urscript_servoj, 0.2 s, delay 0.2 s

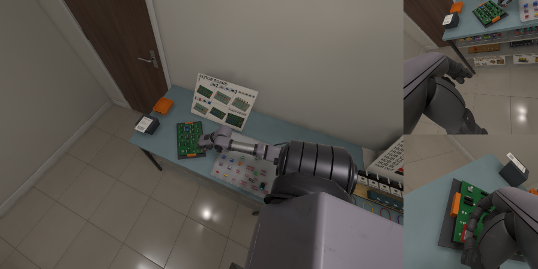R joints -22 32 99 38 -42 -13, 341 -421 71, -5 -1 -100, 97 24 -5, 2, tips 15 34 109, 22 58 110, 5 45 62, -12 42 56, -28 40 51. L joints 4 47 139 74 -100 -6, 346 280 369, -23 8 -97, -55 81 20, 96, tips 15 12 123, 26 -105 124, 5 -106 125, -16 -106 122, -40 -102 103. Torso joints 659. Base. Head -64 60. Camera 189 -60 935, 22 -45 -87, -90 -44 0
servoj([-0.3896, 0.5655, 1.7326, 0.6666, -0.7357, -0.2250]) # right
rq_move(249) # right
set_thumb([0.015, 0.034, 0.109]) # right
set_index([0.022, 0.058, 0.110]) # right
set_middle([0.005, 0.045, 0.062]) # right
set_ring([-0.012, 0.042, 0.056]) # right
set_little([-0.028, 0.040, 0.051]) # right
servoj([0.0618, 0.8177, 2.4314, 1.2974, -1.7453, -0.0976]) # left
rq_move(0) # left
set_thumb([0.015, 0.012, 0.123]) # left
set_index([0.026, -0.105, 0.124]) # left
set_middle([0.005, -0.106, 0.125]) # left
set_ring([-0.016, -0.106, 0.122]) # left
set_little([-0.040, -0.102, 0.103]) # left
set_torso([0.659])
set_base([0.000, 0.000, 0.0000])
set_head([-1.1178, 1.0489])

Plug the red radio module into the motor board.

servoj([-0.2663, 0.2972, 1.6669, 0.0054, -0.8632, 0.5024]) # right
rq_move(255) # right
set_thumb([0.017, 0.048, 0.102]) # right
set_index([0.021, 0.045, 0.102]) # right
set_little([-0.028, 0.041, 0.051]) # right
servoj([0.0632, 0.8166, 2.4303, 1.2976, -1.7463, -0.0980]) # left
set_base([0.000, 0.000, 0.0001])
